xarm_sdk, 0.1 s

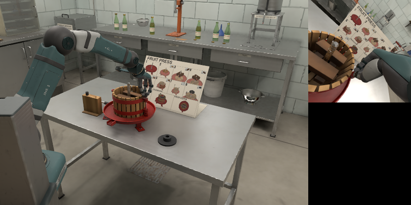R 567 -380 180, -2 -2 -100, 81 -59 0, 3, tips 15 37 124, 21 49 124, 4 60 125. Base. Camera -631 -428 716, 90 0 -44, 0 -100 1
arm.set_servo_cartesian([567.0, -379.9, 180.4, 179.9, 1.6, 54.1])
arm.set_gripper_position(23)
arm.move_thumb(15.3, 37.1, 123.8)
arm.move_index(20.8, 49.3, 124.2)
arm.move_middle(3.6, 60.2, 125.2)
base.move(0.0, 0.0, 0.0)

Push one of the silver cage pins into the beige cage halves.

arm.set_servo_cartesian([567.0, -379.9, 175.4, 180.0, 1.6, 54.1])
arm.set_gripper_position(0)
arm.move_thumb(15.4, 50.7, 118.8)
arm.move_index(20.5, 48.3, 123.8)
arm.move_middle(4.8, 47.1, 119.0)
